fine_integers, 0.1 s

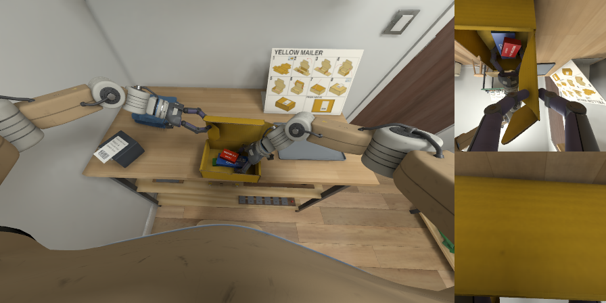R 403 -9 17, 1 55 -83, -100 0 -1, 62, tips 0 -45 145, 0 33 144. L 463 109 182, 11 -86 -49, 99 11 3, 12, tips 0 19 145, 0 -9 144. Base. Head 5 57. Camera 88 7 601, 53 5 -84, 8 -100 0
40341,-876,1694,-18863,18812,5627,6214,0,-4549,14538,0,3325,14428,46328,10871,18246,14782,16326,-8342,1180,0,1927,14488,0,-913,14443,0,0,0,848,10014

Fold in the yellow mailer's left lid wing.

40066,-914,946,-18997,18861,5610,9172,0,-5095,14637,0,5832,14631,46734,13012,18352,14290,16338,-7571,8423,0,5789,14436,0,-5854,14306,4,2,-3,840,10007
